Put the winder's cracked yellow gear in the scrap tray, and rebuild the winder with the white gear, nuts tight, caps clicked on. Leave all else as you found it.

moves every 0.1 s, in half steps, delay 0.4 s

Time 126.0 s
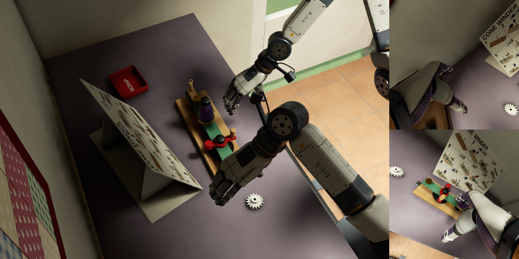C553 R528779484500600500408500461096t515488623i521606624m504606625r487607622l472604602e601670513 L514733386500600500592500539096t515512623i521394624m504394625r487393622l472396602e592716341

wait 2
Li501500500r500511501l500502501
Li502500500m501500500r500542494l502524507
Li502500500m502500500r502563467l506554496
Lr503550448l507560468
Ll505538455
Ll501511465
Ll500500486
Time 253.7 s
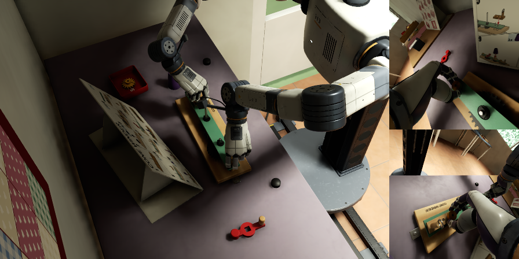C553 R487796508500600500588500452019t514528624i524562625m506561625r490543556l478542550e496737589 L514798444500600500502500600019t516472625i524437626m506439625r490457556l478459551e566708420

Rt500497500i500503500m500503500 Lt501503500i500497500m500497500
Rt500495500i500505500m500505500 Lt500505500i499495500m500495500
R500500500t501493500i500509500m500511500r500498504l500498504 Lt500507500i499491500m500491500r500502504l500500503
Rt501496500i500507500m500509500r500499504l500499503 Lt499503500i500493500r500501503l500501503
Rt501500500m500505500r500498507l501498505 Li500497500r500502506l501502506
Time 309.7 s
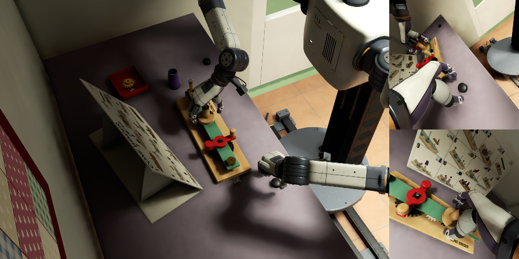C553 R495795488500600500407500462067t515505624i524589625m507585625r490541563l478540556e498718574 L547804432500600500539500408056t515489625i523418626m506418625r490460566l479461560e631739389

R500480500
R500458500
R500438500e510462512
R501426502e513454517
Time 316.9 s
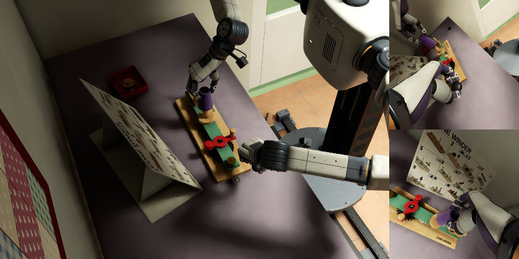C553 R494774489500600500408500461030t515523624i524568625m506568625r490543556l478541551e503703579 L532787433500600500539500408022t514474624i525438625m506436625r490457556l478458551e617734389

R501526502 Lt505474491i496514495
R500516500
hold
hold
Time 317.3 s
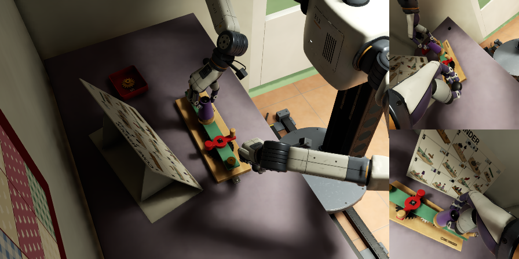C553 R495782490500600500408500461030t515523624i524568625m506568625r490543556l478541551e501707578 L532787433500600500539500408022t514474624i525438625m506436625r490457556l478458551e617734389

Rt502520495i499490498m500490497 L482494522t502475492m500510496
Rt501507499i500497499m500497499 L461488545t502477493i498514495m500509496
Rt500499500i500501500m500501500 L441486568t501478494i499513496m500508497
R498498501t500497500i500503500m500503500 L432486579t501479494
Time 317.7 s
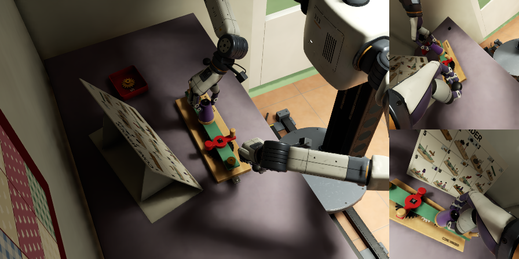C553 R495783489500600500408500461030t515523624i524568625m506568625r490543556l478541551e501708577 L533787433500600500539500408022t516474624i523437626m506437625r490457556l478458551e617734389

R500482500t500495500i500505500m500505500 L428488587t501480494i498512496e409486525
R501464502t500489500i500512500m500514500r500500503l500500503 L431492584m500508497e411486531
R501454510t500492500m500511500r500499504l500499503 L434504579i498511496e413492537
R501456525t500496500m500506500r500498507l501498506 L442518570t502481495m500507497e427502535
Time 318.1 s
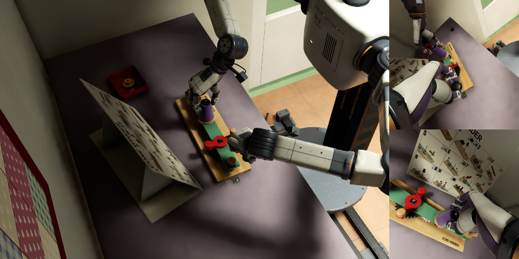C553 R495783489500600500408500461035t515520624i524570625m506570625r490543556l478541551e501708577 L522785445500600500539500408022t515474625i524438626m506436625r490457556l478458551e603733392

R500470554i500502500r499499504l500499504 L463528545e451508525
R500488582r499500503l500500503 L484534522e480514510
R503508599r500500502l500500502 L497530505e496516501
R502516604r500500502 L499518502e498510501
